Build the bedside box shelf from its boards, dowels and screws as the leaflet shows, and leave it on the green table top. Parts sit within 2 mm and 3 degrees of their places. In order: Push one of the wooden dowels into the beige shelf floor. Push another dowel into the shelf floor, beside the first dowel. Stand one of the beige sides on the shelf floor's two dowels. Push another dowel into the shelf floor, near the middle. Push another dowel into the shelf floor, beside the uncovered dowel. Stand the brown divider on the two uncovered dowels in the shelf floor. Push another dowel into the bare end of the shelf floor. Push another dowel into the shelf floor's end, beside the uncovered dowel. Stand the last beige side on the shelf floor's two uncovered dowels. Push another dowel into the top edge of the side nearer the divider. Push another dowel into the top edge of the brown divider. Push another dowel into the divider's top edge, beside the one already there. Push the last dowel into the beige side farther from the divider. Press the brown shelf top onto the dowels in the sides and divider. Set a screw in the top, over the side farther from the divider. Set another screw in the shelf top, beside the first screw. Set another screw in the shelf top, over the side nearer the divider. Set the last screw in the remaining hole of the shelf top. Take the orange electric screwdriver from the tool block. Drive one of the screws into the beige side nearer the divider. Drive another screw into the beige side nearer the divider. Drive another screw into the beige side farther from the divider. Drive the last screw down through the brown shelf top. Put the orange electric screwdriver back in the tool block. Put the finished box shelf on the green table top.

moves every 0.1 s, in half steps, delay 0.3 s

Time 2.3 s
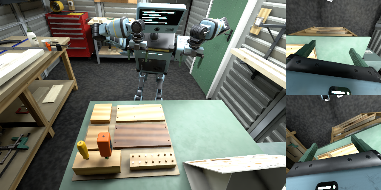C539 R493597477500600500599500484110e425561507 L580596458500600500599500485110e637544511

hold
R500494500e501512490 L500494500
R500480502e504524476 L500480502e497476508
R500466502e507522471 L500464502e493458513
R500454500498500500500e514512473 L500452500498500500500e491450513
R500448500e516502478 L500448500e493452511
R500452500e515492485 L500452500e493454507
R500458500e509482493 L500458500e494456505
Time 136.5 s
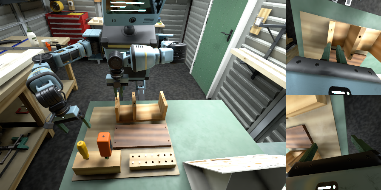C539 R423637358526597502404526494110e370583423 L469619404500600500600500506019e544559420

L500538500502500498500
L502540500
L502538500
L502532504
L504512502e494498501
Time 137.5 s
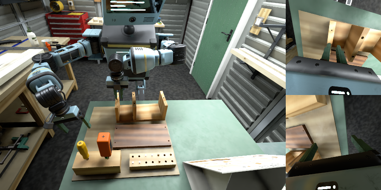C539 R423637358526597502404526494110e370582424 L469621403500600500600500506019e544560420

hold
hold
L501514510
L500528520
L499528516
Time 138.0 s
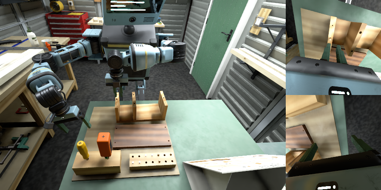C539 R423637358526597502404526494110e370582423 L469617400500600500600500506019e543558421

L501522506
L500518500
L500516500
L500522500
L500534500500498500500
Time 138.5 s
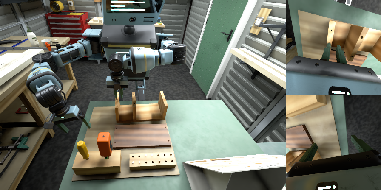C539 R423637358526597502404526494110e370582424 L469622403500600500600500506019e544560420

L500540502
L500544502
L502544504
L505536506
L503514506
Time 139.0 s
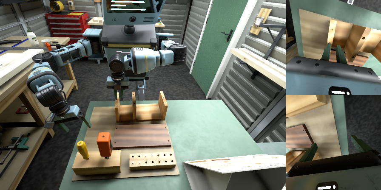C539 R424636358526597501404526494110e370582423 L468623402498600498600502507019e545561420

L502490500
L503472488
L502458480
L501472486
L499490494
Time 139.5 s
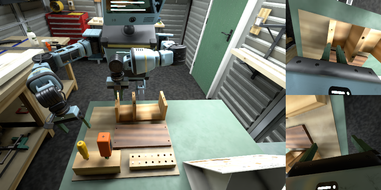C539 R423637358526597502404526494110e370582424 L469622402499600500600501507019e544561420

hold
hold
L512502483496500500500
L527506461494500499500e516494503
L542516438490500499500
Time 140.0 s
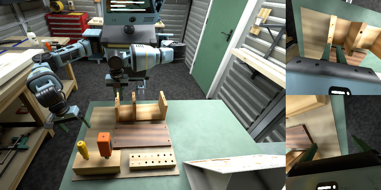C539 R423637358526597502404526494110e370582424 L469617400500600500600500507019e543559420

L555522421486500499500
L564528412484500499500
L566530406482500500500
L565530404482502500500
L565528404482500500500
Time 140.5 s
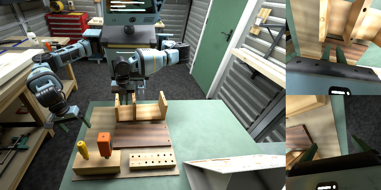C539 R423637358526597502404526494110e370582423 L479621385501600491600500507019e549560420

L568528405482500500500
L568528405482500500500
L565528404482500500500
L565528404482500500500
L565528404482500500500
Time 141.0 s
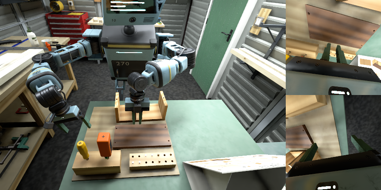C539 R423637358526597501404526494110e370582423 L498629359501597475600500506019e557566420

L564528406482500500500
L560528410482500498500
L551526421484500499500
L533526447488500499500
L517526470492500501500
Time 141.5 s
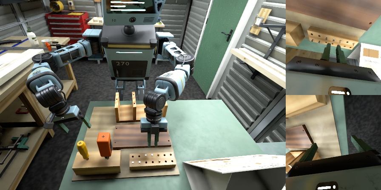C539 R423637358526597502404526494110e370582423 L517637334503592460600500506019e558575420

L505516487496500500500
hold
hold
L498500500
L498502500
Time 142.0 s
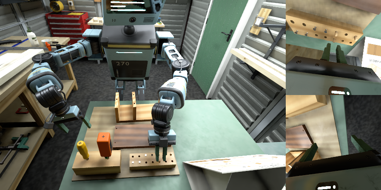C539 R423637358526597502404526494110e370582423 L524643323503589454600500506019e553582419

L498512500
L498524500
L498526500
L498520500
L500512500
hold
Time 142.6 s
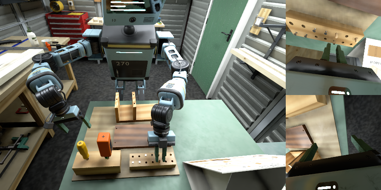C539 R423637358526597502404526494110e370582423 L524645324503588454600500506019e553583419

hold
L500500500500500500481
hold
hold
hold
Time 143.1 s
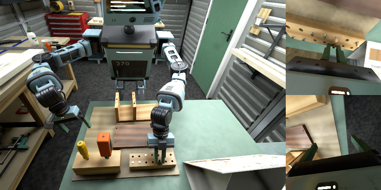C539 R423637358526597502404526494110e370582423 L524648324503588454600500506019e552585419

hold
hold
L500478500
L498454504
L488438525
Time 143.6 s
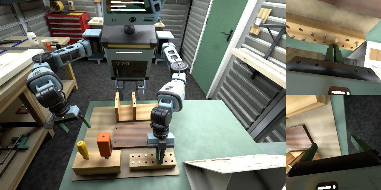C539 R423637358526597502404526494110e370582423 L524648324503588454600500506006e552585419

L477436552e551438509
L469442577
L462450594
L459452596
L457454598
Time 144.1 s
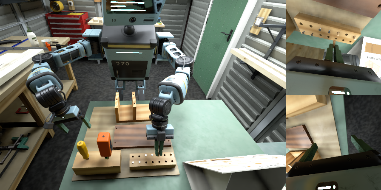C539 R423637358526597502404526494110e370583423 L521636329503588453600500506006e559575420

L457458598
L457462600
L455472603
L453482605
L453486605e486466505
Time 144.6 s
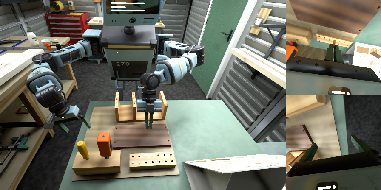C539 R423637358526597502404526494110e370583423 L509623354503588453600500506006e570562425

L455488603
L458490594502500498500
L467496577
L479506550
L488516525
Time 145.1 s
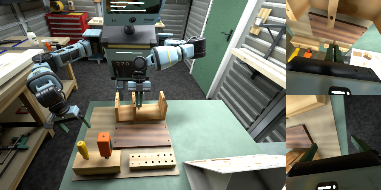C539 R423636358526597502404526494110e370582423 L497617382503588453600500506006e569553427

L495514511
hold
hold
hold
L498504502
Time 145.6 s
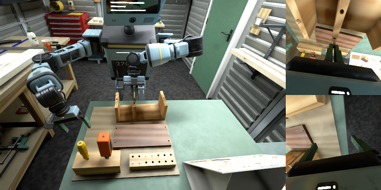C539 R423637358526597502404526494110e370583423 L491618394503588453600499506006e564552426

L498508502
L500510500
L502508496
L502510496
L500512500
L500514500
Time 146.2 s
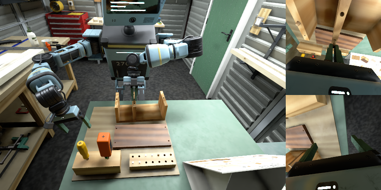C539 R423637358526597502404526494110e370583423 L491620395503588454600499506006e564553425

L500518500
L500518500
L498518502502500500513
hold
hold
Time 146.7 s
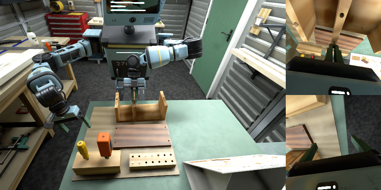C539 R423636358526597501404526494110e370583423 L491622394503588453600500506006e564554425

hold
L502494500
L502474502508500501500
L504458502518500502500
L510468503536500503500
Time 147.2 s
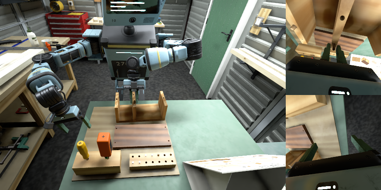C539 R423637358526597502404526494110e370583423 L491624394503588454600499506019e564555425

L514488505552500501500
L514498505555500503500
L511502505549500504500
L506506503528500501500
L502512502510500499500
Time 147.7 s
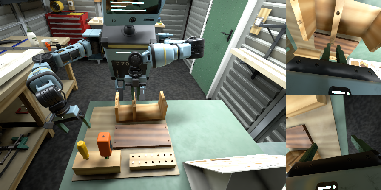C539 R423636358526597501404526494110e370583423 L493617395502597477600500506019e567555426

L500520502
L500524500
L500524500e502504500
L502532500
L502542498
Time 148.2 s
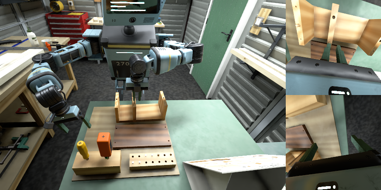C539 R423637358526597502404526494110e370583423 L495620396500600501600500506019e566560424

L502548500
L504542502
L504534502
L502514502
L502490500
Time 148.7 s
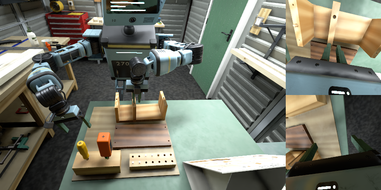C539 R423636358526597501404526494110e370583423 L494623396499600499600501506019e567561424

L501470488
L502458480
L501472486
L499490494
hold
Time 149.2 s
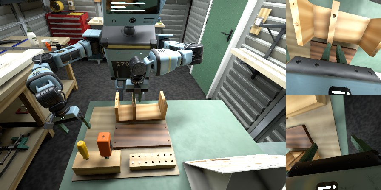C539 R423637358526597502404526494110e370583423 L495619394500600501600500506019e566559424

hold
L501516512
L500530522498500500500
L501530516
L501522506
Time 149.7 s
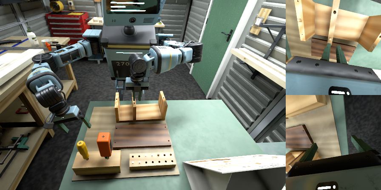C539 R423637358526597502404526494110e370583423 L495617393500600501600500506019e565559424

L500518502e500500500
L500518500
L500522500
L500532500
L502538500
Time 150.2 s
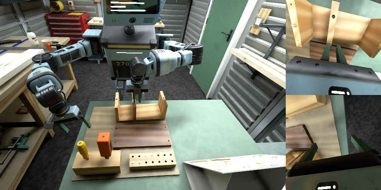C539 R423637358526597502404526494110e370583423 L495623396500600500600500506019e567561424

L502544500
hold
L502536500
R500502496 L500502496500500500500
hold
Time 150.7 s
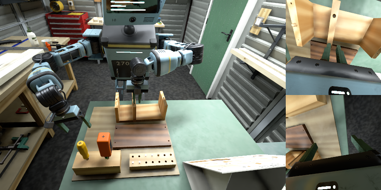C539 R424636358526597501404526494110e370582423 L495624396499600498600502506018e567561424

hold
hold
hold
L500488498504500496500
L502472496
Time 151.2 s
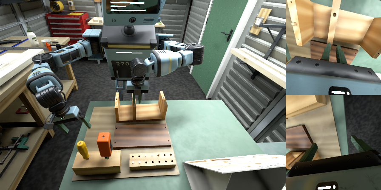C539 R423637358526597502404526494110e370583423 L495623395498600498600502506019e568561424

L501470490502502498500
L503476486
hold
L500496496
hold
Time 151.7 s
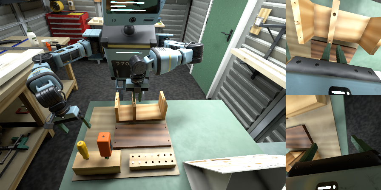C539 R423637358526597502404526494110e370582423 L495619394500600500600500506019e566559424

hold
L508504479498500498500
L518510456494500499500
L530522431490500499500
L538532412486500499500e506518497
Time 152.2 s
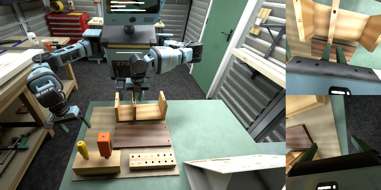C539 R423637358526597502404526494110e370582423 L495618392500600500600500505019e565559424

L545538401484500499500e504518496
L547540395482500500500
L546542393482500500500
L546538393480500500500
L546540393480500500500
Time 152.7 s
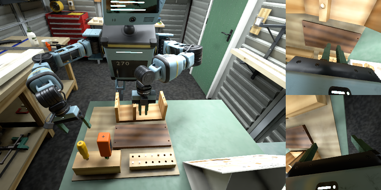C539 R423637358526597502404526494110e370582423 L505625371502599489600499506019e566563423

L545540395482500500500
L543538402484500499500
L536536412484500499500
L525534439488500499500
L513530467492500499500
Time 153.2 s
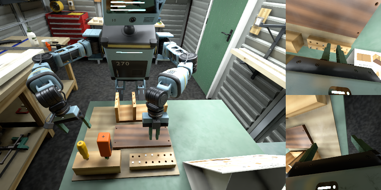C539 R423637358526597501404526494110e370582423 L518636342502596473600499506019e562573421

L505516486
L500506496
hold
hold
L500512498
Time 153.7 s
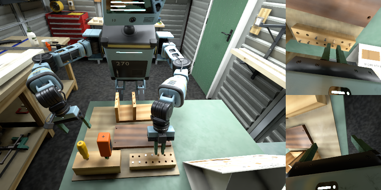C539 R423637358526597502404526494110e370582423 L523643331503594467600499506019e554580419

L502524498
L500526498
L500520498
L500510500
hold
L500500500
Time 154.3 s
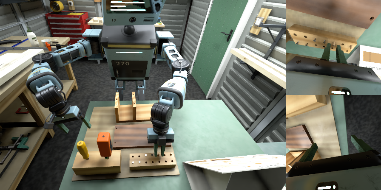C539 R423637358526597502404526494110e370582423 L523647331503594466600499506019e553582419

L500500500500500502481
hold
L500500500500500500500
hold
hold
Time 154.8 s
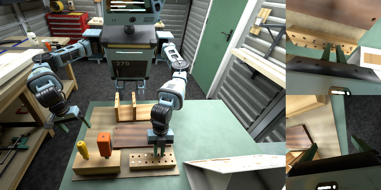C539 R423637358526597502404526494110e370582423 L523648331503594466600499506014e553583419

hold
L500480500
L498456504
L490438527
L481436554
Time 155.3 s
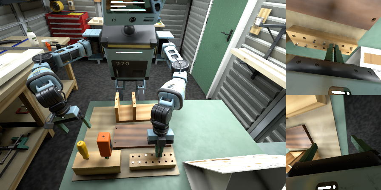C539 R423637358526597502404526494110e370582423 L523648331503594466600499506006e553583419

L473440577e558440517
L466450593
L463454600
L463454600
L461454600
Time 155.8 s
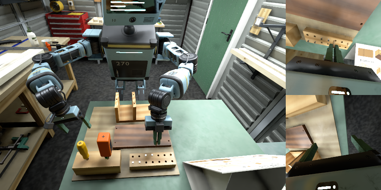C539 R423637358526597502404526494110e370583423 L519633341502594465600500506006e564571421

L461456600
L461466602
L459478604e503470510
L460488606e495472507
L458494608e488474503
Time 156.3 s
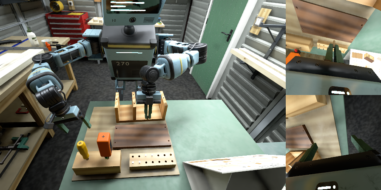C539 R423637358526597502404526494110e370583423 L508620368502594465600500506006e573560427

L458498608500500500500e480476500
L458496606
L462498594
L469502579
R500500500 L481510550
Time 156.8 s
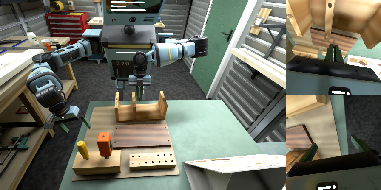C539 R423637358526597502404526494110e370582423 L497616396502594465600500506006e571552428

L488518525
L495514511
hold
hold
L498504500
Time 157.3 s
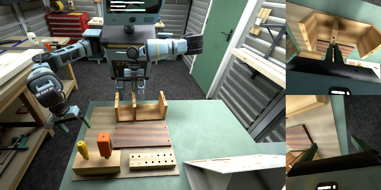C539 R423637358526597502404526494110e370582423 L490618414502594465600500506006e564550426

L496508502
L496508500
L500508496
L500510496
L500512500
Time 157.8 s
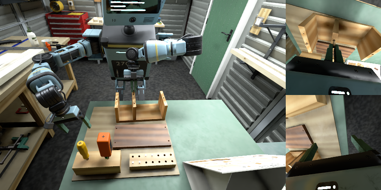C539 R423637358526597502404526494110e370582423 L489620415502594465600500506006e563551426

L500514500
L500518500
L500516500
L500516500502500500513
hold
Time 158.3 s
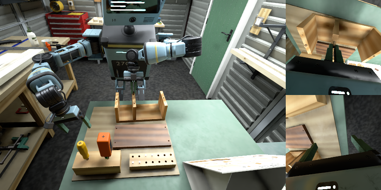C539 R423637358526597501404526494110e370582423 L489622414502594465600500506006e563552425

hold
hold
L500496500
L502476502504500502500e509482509
L506458501512500501500
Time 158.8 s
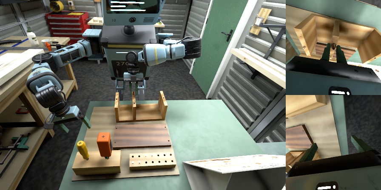C539 R423637358526597502404526494110e370583423 L489624414502594466600500506019e562554425

L510466503526500502500
L513488507538500502500
L513500507540500502500
L511500505534500501500
L506506503520500500500
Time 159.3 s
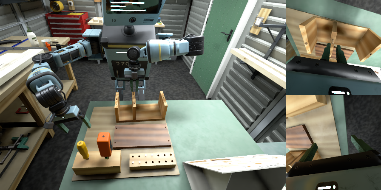C539 R423637358526597501404526494110e370583423 L490618415501598479600501506019e566551427

L502512502
L500520500
L500522500
L500524500
L500534500
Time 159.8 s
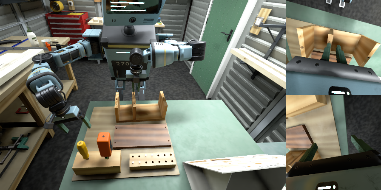C539 R423637358526597502404526494110e370583423 L492619416500600500600500506019e569557426

L500542500
L502544500
L502542500
hold
hold
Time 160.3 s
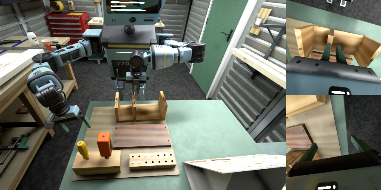C539 R424637358526597501404526494110e370583423 L492623416498600499600502506019e569559425

L502530498e494502497
L504510500
L504488502
L505468489
L502458480
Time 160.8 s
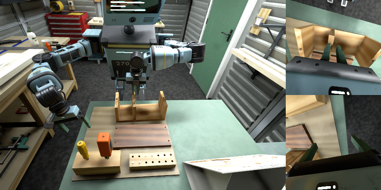C539 R423637358526597501404526494110e370583423 L492623416498600499600502506019e570559425

L501474484
L499490492
L500498498
hold
L502502498
